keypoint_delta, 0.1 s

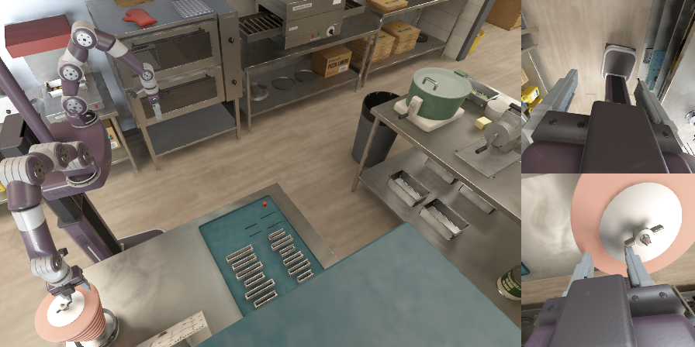R -638 1079 414, -2 100 1, -86 -2 -51, 52. L -528 976 1301, 0 100 0, 34 0 -94, 94. Base. Camera 1398, 0 75 67, 100 0 0

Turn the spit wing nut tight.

R519500471496499500508500498 L500500501500500499499501499 B500500500
